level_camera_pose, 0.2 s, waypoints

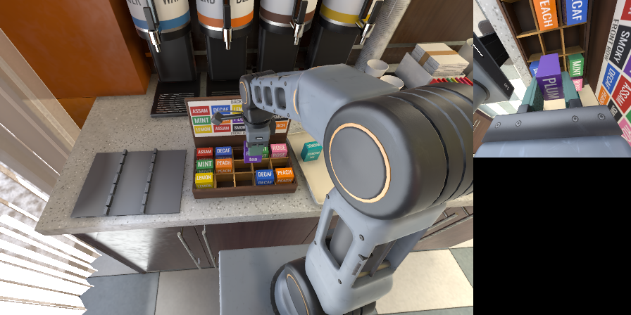R 51 487 408, 1 100 0, -6 0 100, 32. Base. Head -4 53. Camera 645, 0 80 60, 100 0 0
R513622352501600500494500600032 B500500500 E500500

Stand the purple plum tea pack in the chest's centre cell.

R506625353501600500494500600030
